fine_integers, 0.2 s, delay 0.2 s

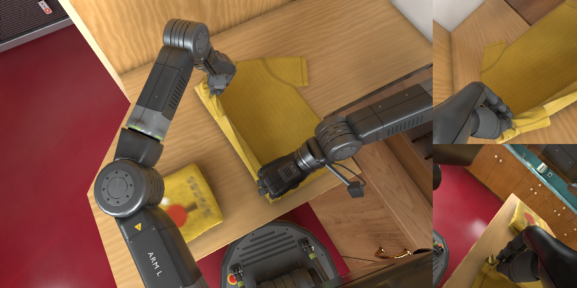R 310 10 853, -2 12 -99, -18 98 12, 0, tips 15 40 125, 23 51 126, 4 51 126, -13 47 122, -28 49 109. L 612 55 903, -6 26 -96, -22 94 26, 0, tips 13 -40 125, 21 -51 126, 4 -52 126, -12 -47 122, -28 -49 109. Base. Camera 245 159 1532, 33 -8 -94, -33 -94 -3
30997,981,85317,2834,-31134,-1884,0,1464,3982,12506,2253,5148,12607,412,5124,12592,-1265,4681,12166,-2806,4938,10937,61169,5499,90302,3565,-30642,-4133,0,1299,-4033,12467,2129,-5142,12593,357,-5249,12590,-1242,-4709,12190,-2807,-4902,10944,0,0,0

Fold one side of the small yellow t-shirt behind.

31164,-100,84770,2834,-31038,-2552,0,1912,7207,10942,1875,3197,11717,476,4213,12126,-1249,4738,12158,-2794,5012,10936,61829,1987,88710,2894,-30477,-5373,0,1896,-7186,10969,1913,-3214,11690,498,-4348,12100,-1242,-4701,12189,-2757,-4936,10942,-3,-5,-2
